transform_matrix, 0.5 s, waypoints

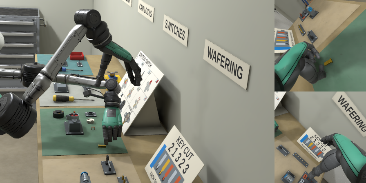R 456 -435 360, 0 0 -100, 100 0 0, 96, tips 15 -12 123, 21 106 124, 4 106 125, -13 107 122, -28 104 102. L 559 -153 20, 1 0 -100, 40 91 0, 10, tips 17 -29 107, 18 -64 108, 7 -44 74, -10 -40 66, -21 -39 60. Base. Camera -86 -1634 762, 43 85 -31, 90 -44 7
right matrix: 0.000 1.000 0.000 0.456 1.000 0.000 0.001 -0.435 0.001 0.000 -1.000 0.360; gripper: 0.096; thumb: 0.015 -0.012 0.123; index: 0.021 0.106 0.124; middle: 0.004 0.106 0.125; ring: -0.013 0.107 0.122; little: -0.028 0.104 0.102
left matrix: -0.915 0.404 0.010 0.559 0.404 0.915 0.000 -0.153 -0.009 0.004 -1.000 0.020; gripper: 0.010; thumb: 0.017 -0.029 0.107; index: 0.018 -0.064 0.108; middle: 0.007 -0.044 0.074; ring: -0.010 -0.040 0.066; little: -0.021 -0.039 0.060
base: 0.000 0.000 0.000

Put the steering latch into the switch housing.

right matrix: 0.000 1.000 0.000 0.456 1.000 0.000 0.000 -0.434 0.000 0.000 -1.000 0.360
left matrix: -0.915 0.404 0.011 0.558 0.404 0.915 0.001 -0.148 -0.010 0.006 -1.000 0.003; middle: 0.006 -0.044 0.074
